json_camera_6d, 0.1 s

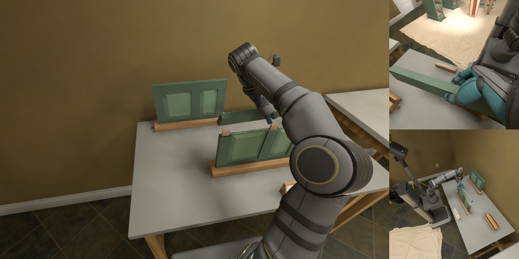R 248 -59 593, 48 15 87, 20 94 -28, 15, tips 13 26 104, 18 52 105, 4 55 105. Base. Camera 661, 0 -74 -67
{"arm": {"position": [0.248, -0.059, 0.593], "rotation": [0.855, -0.309, -0.416, 0.204, 0.938, -0.279], "gripper": 0.015, "thumb": [0.013, 0.026, 0.104], "index": [0.018, 0.052, 0.105], "middle": [0.004, 0.055, 0.105]}, "base": [0.000, 0.000, 0.000]}

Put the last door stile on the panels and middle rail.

{"arm": {"position": [0.257, -0.054, 0.606], "rotation": [0.801, -0.402, -0.443, 0.188, 0.872, -0.452], "gripper": 0.001, "thumb": [0.014, 0.036, 0.101], "index": [0.017, 0.045, 0.102], "middle": [0.004, 0.050, 0.103]}, "base": [0.000, 0.000, 0.000]}
